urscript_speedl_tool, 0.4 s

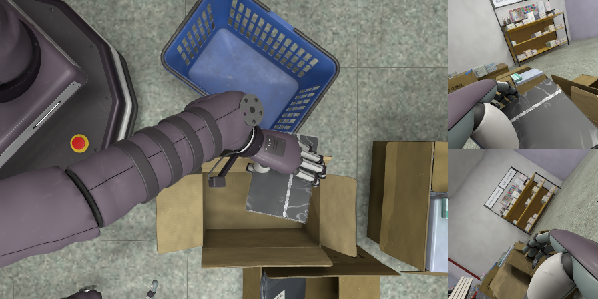R -111 784 -406, 66 -14 74, 74 -4 -67, 114, tips 15 -24 137, 21 109 141, 4 109 141, -13 110 136, -28 111 118. L 139 675 -72, 23 90 -37, -94 30 13, 114, tips 14 27 135, 21 -117 136, 4 -118 136, -12 -118 131, -28 -113 116. Camera 1076, 2 100 -2, 100 -2 0

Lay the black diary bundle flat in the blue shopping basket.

speedl(in_tool([0.000, 0.000, -0.001, 0.00, 0.00, 0.00]), a=5) # right
rq_move(0) # right
set_thumb([0.000, 0.000, 0.000]) # right
set_index([0.000, 0.000, 0.000]) # right
set_middle([0.000, 0.000, 0.000]) # right
set_ring([0.000, 0.000, 0.000]) # right
set_little([0.000, 0.000, 0.000]) # right
speedl(in_tool([-0.219, 0.083, -0.062, -0.04, -0.21, 0.40]), a=5) # left
rq_move(0) # left
set_thumb([0.003, 0.002, -0.001]) # left
set_index([0.003, -0.003, 0.000]) # left
set_middle([0.001, -0.003, 0.000]) # left
set_ring([0.000, 0.000, 0.000]) # left
set_little([0.000, 0.000, 0.000]) # left
